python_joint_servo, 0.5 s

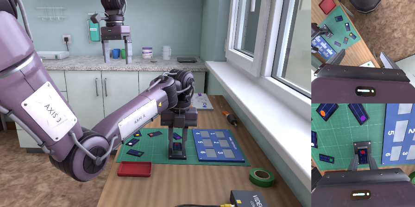R joints 23 -3 -9 82 5 -105 139, 558 -149 34, 0 1 -100, 71 -71 -1, 30. L joints 124 26 -121 86 -75 34 154, 540 147 270, -2 -7 -100, -13 99 -7, 110. Torso joints 739. Camera 40 -611 417, 64 70 -33, 74 -67 0
right.servo_j([0.404, -0.053, -0.164, 1.431, 0.094, -1.836, 2.434])
right.gripper.move(0.030)
left.servo_j([2.169, 0.460, -2.109, 1.505, -1.305, 0.593, 2.689])
left.gripper.move(0.110)
torso.move(0.739)

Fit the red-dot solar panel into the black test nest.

right.servo_j([0.402, -0.052, -0.168, 1.424, 0.096, -1.827, 2.435])
right.gripper.move(0.028)
